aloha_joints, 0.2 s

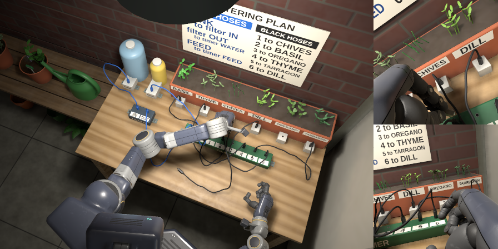R joints 46 3 -35 104 63 -49 -9, 530 -125 962, 39 76 -52, 89 -17 42, 26, tips 16 18 106, 17 75 108, 6 44 74, -10 40 66, -21 39 59. L joints 14 71 -55 70 28 -93 62, 648 109 1023, 1 -11 -99, -91 -41 4, 0, tips 14 -38 125, 24 -47 125, 6 -53 125, -10 -42 60, -21 -41 54. Torso joints 587. Base. Camera 90 -176 2372, 31 29 -91, 66 -75 -2
[0.253, 1.246, -0.957, 1.228, 0.493, -1.626, 1.083, 0.00, 0.014, -0.038, 0.125, 0.024, -0.047, 0.125, 0.006, -0.053, 0.125, -0.010, -0.042, 0.060, -0.021, -0.041, 0.054, 0.806, 0.059, -0.605, 1.814, 1.095, -0.854, -0.157, 0.27, 0.016, 0.018, 0.106, 0.017, 0.075, 0.108, 0.006, 0.044, 0.074, -0.010, 0.040, 0.066, -0.021, 0.039, 0.059, 0.587, 0.000, 0.000, 0.000]

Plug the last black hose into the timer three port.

[0.252, 1.236, -0.961, 1.226, 0.486, -1.616, 1.085, 0.00, 0.015, -0.045, 0.123, 0.023, -0.046, 0.124, 0.007, -0.050, 0.125, -0.010, -0.041, 0.060, -0.021, -0.041, 0.054, 0.805, 0.059, -0.605, 1.814, 1.094, -0.854, -0.157, 0.27, 0.016, 0.018, 0.106, 0.016, 0.075, 0.108, 0.006, 0.044, 0.074, -0.010, 0.040, 0.066, -0.021, 0.039, 0.059, 0.587, 0.000, 0.000, 0.000]
